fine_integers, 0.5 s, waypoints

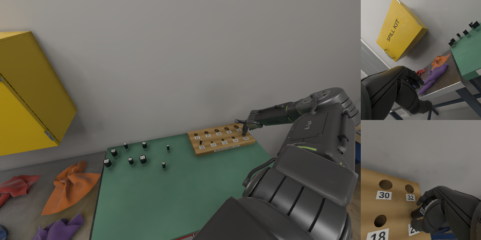R 317 -726 878, -1 0 -100, 42 -91 0, 31, tips 13 18 104, 20 61 106, 5 61 105, -9 33 53, -18 33 48. L 264 259 900, 50 0 -87, -87 0 -50, 39, tips 13 -14 105, 18 -66 105, 3 -65 105, -11 -65 102, -23 -67 92. Base. Head -40 40. Camera 116 -56 1462, 59 -49 -64, -64 -77 0
31719,-72616,87784,30656,6818,-143,3113,1253,1759,10445,2043,6147,10588,503,6116,10542,-853,3346,5281,-1815,3347,4772,26409,25865,90038,-19253,19328,-5125,3937,1264,-1358,10475,1791,-6573,10542,304,-6537,10518,-1084,-6547,10249,-2291,-6724,9203,0,0,0,-6982,6970

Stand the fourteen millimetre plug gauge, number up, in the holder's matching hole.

31719,-72616,89584,30758,6938,-67,3113,1268,1762,10445,2040,6158,10586,500,6038,10537,-852,3359,5549,-1751,3347,4924,26410,25911,90033,-19243,19317,-5117,3928,1275,-1335,10475,1788,-6578,10540,308,-6568,10514,-1081,-6552,10246,-2294,-6726,9196,-2,9,3,-6977,6972
